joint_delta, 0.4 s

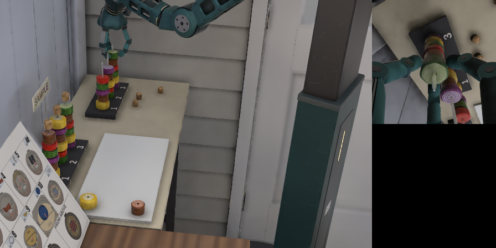R joints 4 41 63 -17 -68 -154, 654 -67 148, 0 0 -100, -88 48 0, 38, tips 0 -27 152, 24 14 153, -23 13 153. Torso joints 727. Base. Camera -451 1400 894, 42 -77 -48, -86 -51 6

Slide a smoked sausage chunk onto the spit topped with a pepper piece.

R478494651498356477513t500494500i505503500m494504500 B500500500
